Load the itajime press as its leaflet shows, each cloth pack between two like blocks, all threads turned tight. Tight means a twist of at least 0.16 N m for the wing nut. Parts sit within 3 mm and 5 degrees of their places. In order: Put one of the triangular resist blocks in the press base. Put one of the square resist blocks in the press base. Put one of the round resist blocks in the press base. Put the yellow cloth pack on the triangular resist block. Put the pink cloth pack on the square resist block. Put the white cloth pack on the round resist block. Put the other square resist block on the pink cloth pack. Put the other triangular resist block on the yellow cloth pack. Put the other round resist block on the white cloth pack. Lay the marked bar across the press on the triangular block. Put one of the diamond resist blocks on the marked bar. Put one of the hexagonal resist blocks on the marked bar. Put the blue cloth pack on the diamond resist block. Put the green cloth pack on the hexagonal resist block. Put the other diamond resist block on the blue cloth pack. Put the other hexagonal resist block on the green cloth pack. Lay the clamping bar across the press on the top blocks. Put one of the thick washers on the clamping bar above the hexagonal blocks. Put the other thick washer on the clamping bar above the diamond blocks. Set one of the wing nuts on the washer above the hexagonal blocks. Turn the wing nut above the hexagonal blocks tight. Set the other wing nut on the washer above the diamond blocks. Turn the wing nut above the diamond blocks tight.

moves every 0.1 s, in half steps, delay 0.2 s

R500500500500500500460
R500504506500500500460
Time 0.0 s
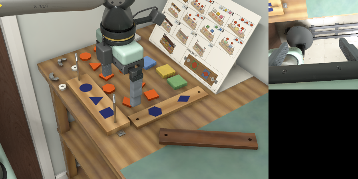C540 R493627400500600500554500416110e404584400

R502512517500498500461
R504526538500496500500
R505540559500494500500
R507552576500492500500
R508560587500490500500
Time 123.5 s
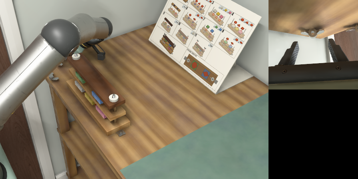C540 R428701536426564519476500403064e453623446

R500532500
R500522500
R500512500
R500506500500500500460
R500502500500500500460
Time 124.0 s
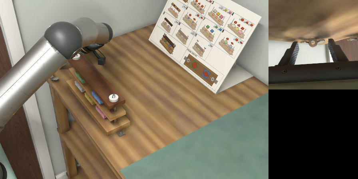C540 R428707536426564519476500403064e454626447

R502500501500500500460
R502500501500500500490
R500496500500500500490
R500484500500500500490
R499468502
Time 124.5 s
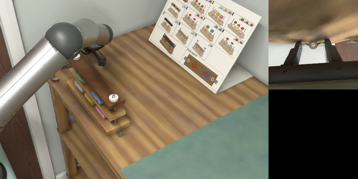C540 R428707536426564519476500403049e454627448

R495446511
R490428516501500498500
R493430511498498491500
R501440498495498480500
R515448475490500458500
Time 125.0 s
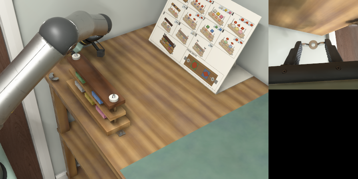C540 R427696538426565519476500403049e451621447

R529452452485500438500
R538460442481498425500
R543466439478498418500
R546466438479498414500e398438471
R548464436479498414500
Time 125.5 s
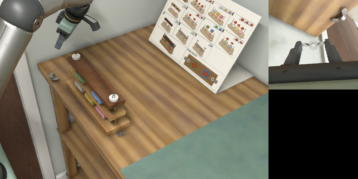C540 R433682530462592509477500403049e430601442

R549460434481498414500
R547458434481498416500
R542464437483498431500
R535478445489500447500
R522498463492500467500
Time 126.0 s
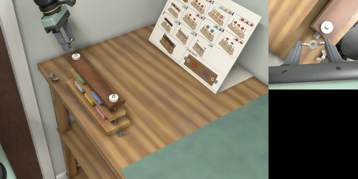C540 R445672512539592492478500402049e405588433

R510514484496500484500
R505514497498500493500
R501504498
hold
hold
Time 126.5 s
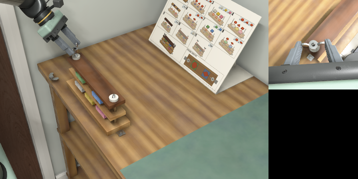C540 R450671504563577486478500402049e400587431

R500502500
hold
R501504498
R501508498
R500508500
R500508500
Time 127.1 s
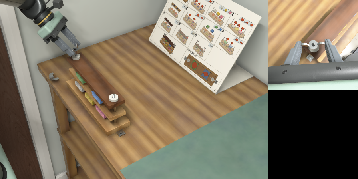C540 R450671503563577486479500402049e400587431

R500506500
R500504500
hold
hold
R498502499500500500513
hold
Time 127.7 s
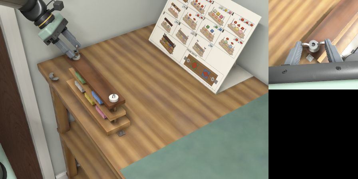C540 R451673503563577486479500402049e401587432

hold
hold
R500498500503502513500
R502496499509504537500
R505494497512504555500
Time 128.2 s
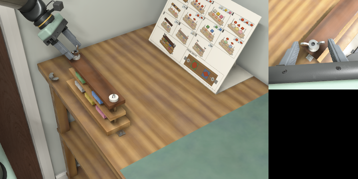C540 R450673503563577486479500402062e401587432

R506492500513502559500
R513494497514500557500
R523498485513498551500
R524500471510500540500
R516500455505500526500
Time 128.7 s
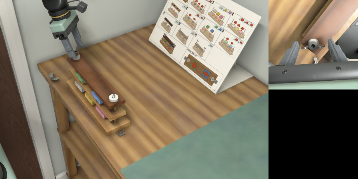C540 R452672503521597494476499403062e406587427

R499500450503500513500
R476500452
R459500466
R453500483
R455500507
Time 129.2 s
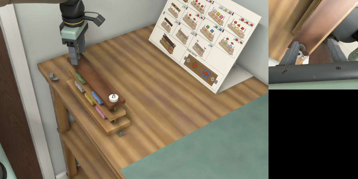C540 R453672492500600500477500403062e405585420

R462500527
R480500542
R504502547
R525502538
R541502525
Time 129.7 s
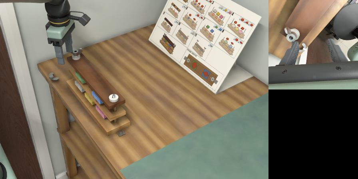C540 R443672495500600499476500403061e402584420

R546500498
R542500474
R523500459
R498500452
R475500460
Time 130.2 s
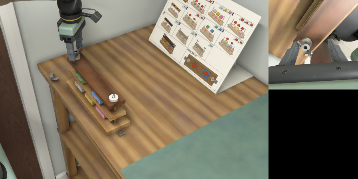C540 R452672497500600500477500403062e408586423

R457500476
R454500502
R458500524
R477500541
R500502548
